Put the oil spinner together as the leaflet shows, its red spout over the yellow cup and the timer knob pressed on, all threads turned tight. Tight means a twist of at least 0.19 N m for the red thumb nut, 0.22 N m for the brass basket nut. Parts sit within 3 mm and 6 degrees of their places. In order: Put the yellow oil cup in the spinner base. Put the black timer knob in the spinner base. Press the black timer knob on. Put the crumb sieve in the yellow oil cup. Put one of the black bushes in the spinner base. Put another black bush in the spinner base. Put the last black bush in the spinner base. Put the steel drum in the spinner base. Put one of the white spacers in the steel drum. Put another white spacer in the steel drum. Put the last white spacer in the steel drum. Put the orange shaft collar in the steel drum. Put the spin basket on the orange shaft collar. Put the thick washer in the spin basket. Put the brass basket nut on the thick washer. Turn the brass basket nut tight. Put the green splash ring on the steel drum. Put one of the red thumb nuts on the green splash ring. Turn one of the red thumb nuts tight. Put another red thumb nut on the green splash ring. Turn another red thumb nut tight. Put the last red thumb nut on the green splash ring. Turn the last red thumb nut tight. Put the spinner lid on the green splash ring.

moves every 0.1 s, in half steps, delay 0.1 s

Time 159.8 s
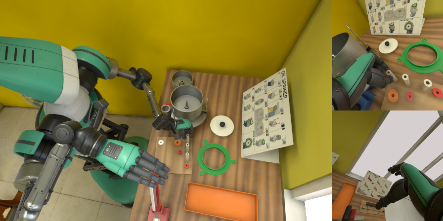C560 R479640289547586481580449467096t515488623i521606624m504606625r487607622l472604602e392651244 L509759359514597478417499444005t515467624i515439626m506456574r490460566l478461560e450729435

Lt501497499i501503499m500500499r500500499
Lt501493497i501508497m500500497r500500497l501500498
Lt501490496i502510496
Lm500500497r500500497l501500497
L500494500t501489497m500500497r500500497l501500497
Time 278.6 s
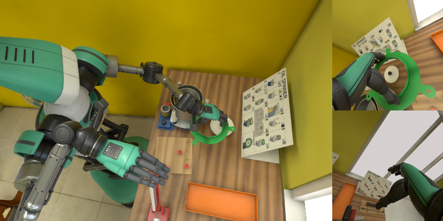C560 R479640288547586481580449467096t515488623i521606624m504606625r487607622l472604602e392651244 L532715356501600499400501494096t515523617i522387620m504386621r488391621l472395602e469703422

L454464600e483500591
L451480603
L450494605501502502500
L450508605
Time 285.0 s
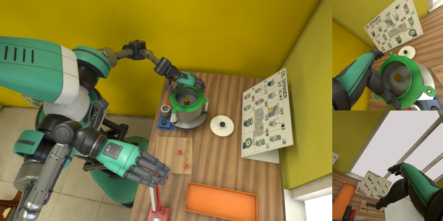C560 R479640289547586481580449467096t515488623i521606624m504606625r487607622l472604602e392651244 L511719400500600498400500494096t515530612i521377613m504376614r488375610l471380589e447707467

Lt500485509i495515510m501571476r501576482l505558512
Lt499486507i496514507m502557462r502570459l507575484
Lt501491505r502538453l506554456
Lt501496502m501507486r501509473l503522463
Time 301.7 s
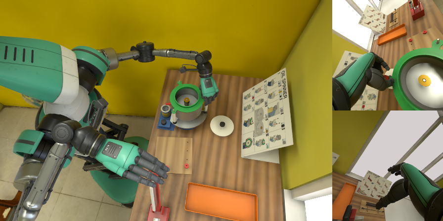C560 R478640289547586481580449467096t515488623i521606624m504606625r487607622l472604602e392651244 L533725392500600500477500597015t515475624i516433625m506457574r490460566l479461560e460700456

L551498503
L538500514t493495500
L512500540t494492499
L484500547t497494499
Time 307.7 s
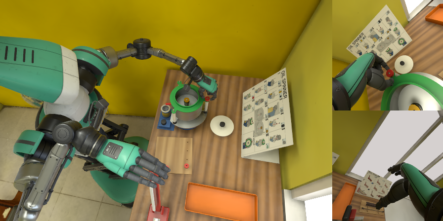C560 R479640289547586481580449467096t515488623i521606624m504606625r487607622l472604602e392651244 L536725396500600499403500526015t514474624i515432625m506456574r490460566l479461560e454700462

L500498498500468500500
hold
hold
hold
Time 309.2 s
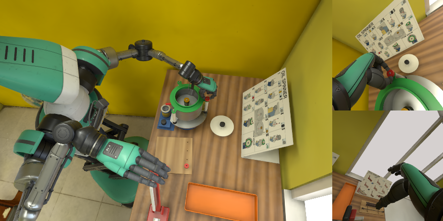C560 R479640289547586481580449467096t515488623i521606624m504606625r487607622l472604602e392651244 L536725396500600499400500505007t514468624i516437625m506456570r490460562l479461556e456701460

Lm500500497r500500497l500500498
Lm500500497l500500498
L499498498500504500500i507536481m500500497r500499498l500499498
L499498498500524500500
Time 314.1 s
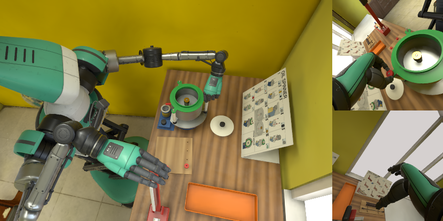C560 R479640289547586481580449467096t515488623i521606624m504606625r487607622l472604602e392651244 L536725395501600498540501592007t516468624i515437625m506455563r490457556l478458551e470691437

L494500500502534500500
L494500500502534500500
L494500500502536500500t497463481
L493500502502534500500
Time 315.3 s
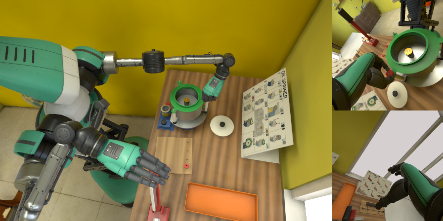C560 R479640288547586481580449467096t515488623i521606624m504606625r487607622l472604602e392651244 L536725395501600498568501573007t519468624i515437625m506455563r490457556l478458551e474678417

hold
hold
hold
L500498500500500500500
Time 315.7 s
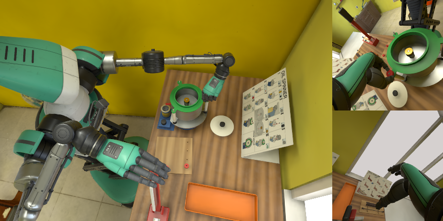C560 R479640289547586481580449467096t515488623i521606624m504606625r487607622l472604602e392651244 L537725395502600498567501574007t519468624i515437625m506455563r490457556l478458551e474677417

Lt493463481i507539478
L498498500
hold
Lt494473489i505529487
L496498501502504500500t497492498i501509498
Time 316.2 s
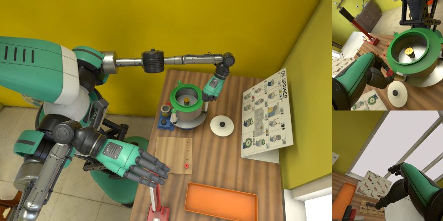C560 R479640289547586481580449467096t515488623i521606624m504606625r487607622l472604602e392651244 L537725395502600498567501574007t518468624i516437625m506455563r490457556l478458551e474677417

L491498502502506500500t500501500i500499500e499496487
L493498502501506502500t500501500i500499500e499490489
Lt499501500i500498500
Lt500501500i500498500
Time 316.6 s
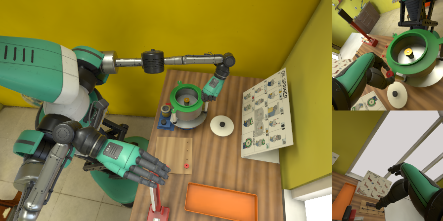C560 R479640288547586481580449467096t515488623i521606624m504606625r487607622l472604602e392650244 L536724395501600498569501573011t519471624i515435625m506455563r490457556l478458551e474676416

Lt499507499i500494500m500500502r500501502l500501501
Lt498508499m500501506r500502504l500501504
Lt498506500i500497500r500503505l500501503
Lt498501500m500500506r500501506l501501505
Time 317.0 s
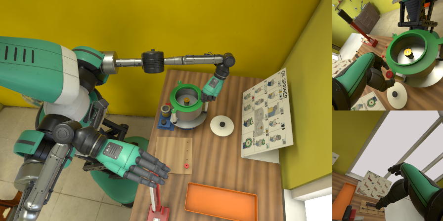C560 R479640289547586481580449467096t515488623i521606624m504606625r487607622l472604602e392651244 L536724395501600498569501572020t517478624i515429625m506456567r490459559l478459553e474676416

Lm500500506l500500503
Lt499499500m500500502r500500504l500500503
L500498500m500500502
L500490500m500500502l500500502
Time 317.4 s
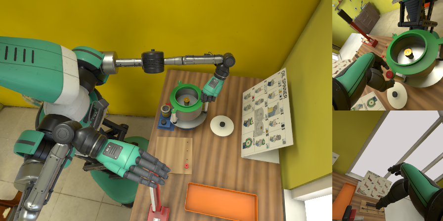C560 R479640289547586481580449467096t515488623i521606624m504606625r487607622l472604602e392651244 L536724395501600498569501572020t516478624i515429625m506456572r490460565l478460557e474676416

L500482500m500500502r500500501
L500474500l501500501e498494510
L498472501l501501501e501494513
L500480502e498494508
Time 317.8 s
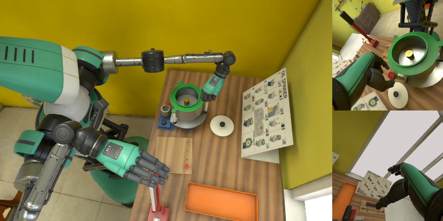C560 R479640289547586481580449467096t515488623i521606624m504606625r487607622l472604602e392651244 L536721395501600499569500572020t515478624i515429625m506456574r490460566l478460559e474676416

L500492502500500500500
L500500500
hold
Le499504510
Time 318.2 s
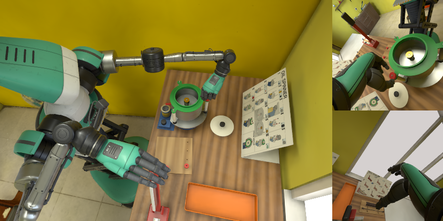C560 R479640289547586481580449467096t515488623i521606624m504606625r487607622l472604602e392651244 L536719395501600499569500572020t515478624i515429625m506456574r490460566l479461560e474675417

L500502494500496500500
L502506484500492500500
L507514465500482500500
L512526445500472500500
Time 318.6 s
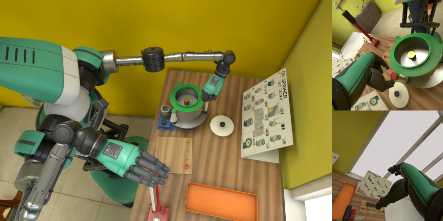C560 R479640289547586481580449467096t515488623i521606624m504606625r487607622l472604602e392651244 L536720393501600499566500575020t515478624i515429625m506456574r490460566l479461560e474676419

L518538437500464500500
L526542432498462500500
L527548435498460500500
L527552435500458498500
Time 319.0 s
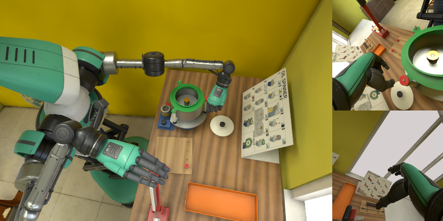C560 R479640289547586481580449467096t515488623i521606624m504606625r487607622l472604602e392651244 L540727380500600499546501589020t515478624i515429625m506456574r490460566l479461560e474680416

L526554439500458498500
L525556436499458498500e494524467
L524554438499458498500e495526478
L518550445500464500500e490518473
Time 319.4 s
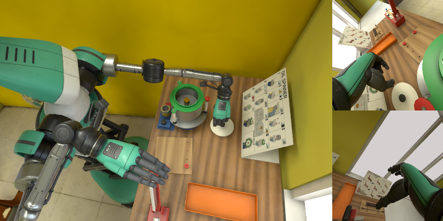C560 R479640289547586481580449467096t515488623i521606624m504606625r487607622l472604602e392651244 L545738368500600499519501598020t515478624i515429625m506456574r490460566l479461560e473684409

L510530469e496508483
hold
L504500501499498498500
L502500500
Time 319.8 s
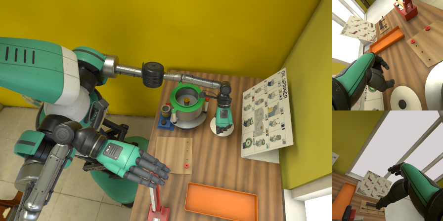C560 R479640288547586481580449467096t515488623i521606624m504606625r487607622l472604602e392651244 L547743362500600499506501600020t515478624i515429625m506456574r490460566l479461560e472686405

hold
hold
L500498494500494500500e503520538
L489496485500488498500
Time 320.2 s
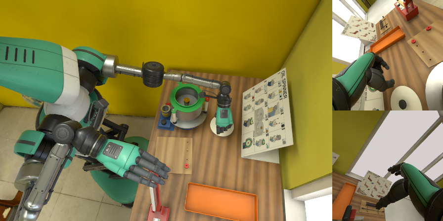C560 R479640289547586481580449467096t515488623i521606624m504606625r487607622l472604602e392651244 L547743362500600499506501600020t515478624i515429625m506456574r490460566l479461560e472686406

L473498475500478498500
L458506464500470500500
L449516456498464500500
L448524452498462500500
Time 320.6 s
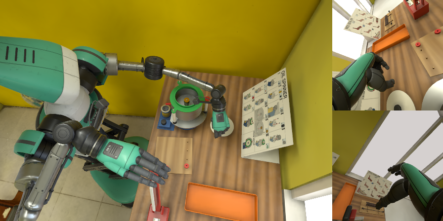C560 R479640289547586481580449467096t515488623i521606624m504606625r487607622l472604602e392651244 L542744356501600500489500599020t515478624i515429625m506456574r490460566l479461560e471695423

L448534454498460500500
L450536454498460501500
L449536458498460501500e493512521
L449534458498460501500
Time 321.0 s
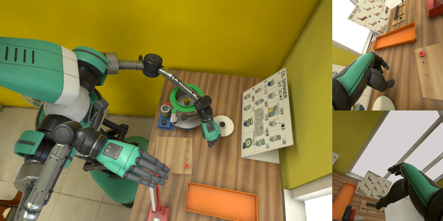C560 R479640288547586481580449467096t515488623i521606624m504606625r487607622l472604602e392651244 L532751347501600499462501592020t515478624i515429625m506456574r490460566l479461560e468701433

L449536458498460500500
L449538456500460500500
L451538457500460502500
L451536457500460502500
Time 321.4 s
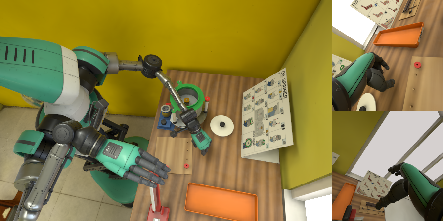C560 R479640289547586481580449467096t515488623i521606624m504606625r487607622l472604602e392651244 L522758338501600499438501578020t515478624i515429625m506456574r490460566l479461560e467704434

L451536458500460500500
L449532458500460500500
L453530459500462500500e491526456
L458528462500466500500e491522454
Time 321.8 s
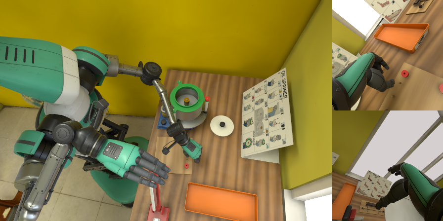C560 R479640289547586481580449467096t515488623i521606624m504606625r487607622l472604602e392651244 L512766330500600499419500558020t515478624i515429625m506456574r490460566l479461560e465710427

L468522473500474500500
L479516484500484500500
L491508494
hold
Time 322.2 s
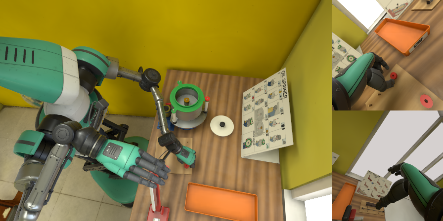C560 R479640288547586481580449467096t515488623i521606624m504606625r487607622l472604602e392651244 L506770324500600499410501544020t515478624i515429625m506456574r490460566l479461560e464714420

hold
hold
hold
Le486524497
Le469548492
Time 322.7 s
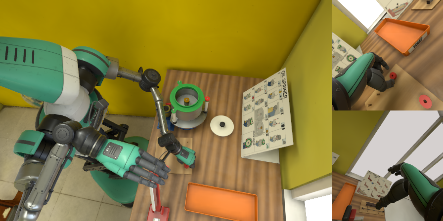C560 R479640289547586481580449467096t515488623i521606624m504606625r487607622l472604602e392651244 L506770324500600499410501545020t515478624i515429625m506456574r490460566l479461560e464714420

Le456562487
Le451560483
Le448558478
Le447552474
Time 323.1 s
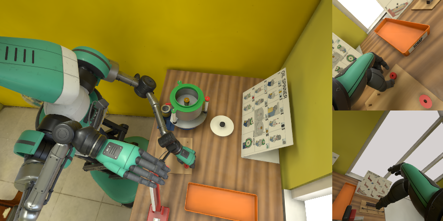C560 R479640289547586481580449467096t515488623i521606624m504606625r487607622l472604602e392651244 L506770324500600499411500545020t515478624i515429625m506456574r490460566l479461560e456725418

L500500500502498499500e444548467
Le443544465
Le457530473
L500500502
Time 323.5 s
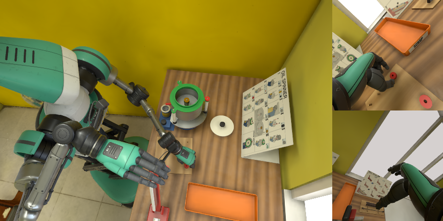C560 R479640289547586481580449467096t515488623i521606624m504606625r487607622l472604602e392651244 L506770324500600499410500544020t515478624i515429625m506456574r490460566l479461560e445735411

hold
hold
hold
hold
hold
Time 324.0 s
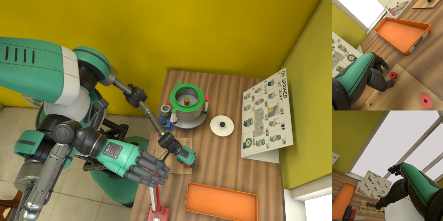C560 R479640289547586481580449467096t515488623i521606624m504606625r487607622l472604602e392651244 L506770325500600500410500544020t515478624i515429625m506456574r490460566l479461560e443736410

L500498498
hold
hold
L500500500
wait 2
L500512502
L500526502
L499534504
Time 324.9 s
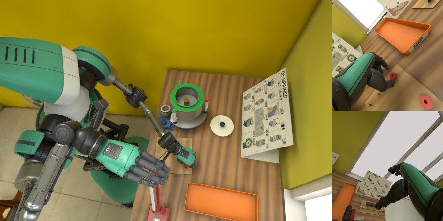C560 R479640289547586481580449467096t515488623i521606624m504606625r487607622l472604602e392651244 L507771324500600499410500544020t515478624i515429625m506456574r490460566l479461560e443736410

L500530502
L500520502
hold
hold
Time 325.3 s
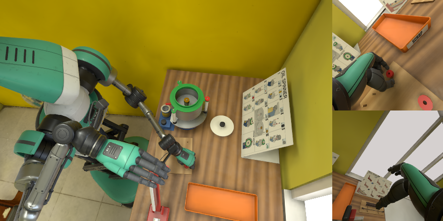C560 R479640289547586481580449467096t515488623i521606624m504606625r487607622l472604602e392651244 L506777325500600500410500544020t515478624i515429625m506456574r490460566l479461560e441737410

hold
Lt500496500i500504500
hold
Li500505500
Lt500497500i500505500
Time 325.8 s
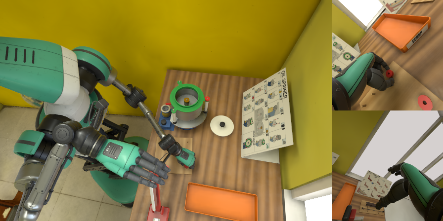C560 R479640289547586481580449467096t515488623i521606624m504606625r487607622l472604602e392651244 L506777325500600500410500544015t516474624i515432625m506456574r490460566l479461560e441737410

Li500505500
Lt499497500i500505500
Lt500501500i500501500
Lt500496499i501505498r500500499
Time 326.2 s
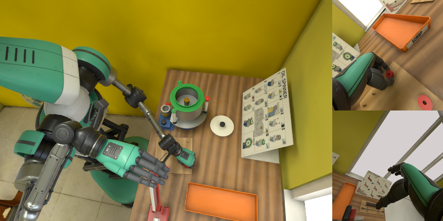C560 R479640289547586481580449467096t515488623i521606624m504606625r487607622l472604602e392651244 L506777325500600500410500544012t515473624i515436626m506456574r490460566l479461560e441737410

Lt501490498i502510497m500500497r500500497l500500497
Lt501486496i502513496l501500497
L500494500m500500497r500500497
L500486500t501486496i501513496m500500497r500500497l501499498
